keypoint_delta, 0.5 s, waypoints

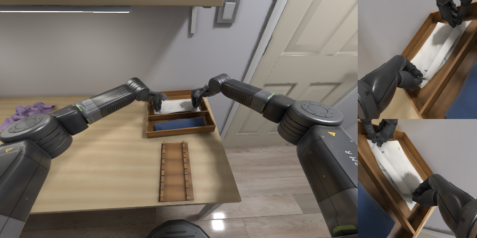R 101 465 558, -1 100 4, -56 -4 83, 0, tips 15 40 125, 21 53 126, 4 49 127, -12 47 122, -28 49 110. L -113 466 528, 0 100 4, -31 4 -95, 0, tips 14 -38 125, 23 -50 126, 3 -50 126, -12 -47 122, -28 -49 109. Base. Head -3 36. Camera 498, 1 72 69, 100 -1 0

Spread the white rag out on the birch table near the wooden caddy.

R498501512500499499500499499t501514496i499492497m500495497r500501499l500500500 L498500514500500496500501497t502486495i498509497m500502499r500500500l500500500 B500500500 E500500
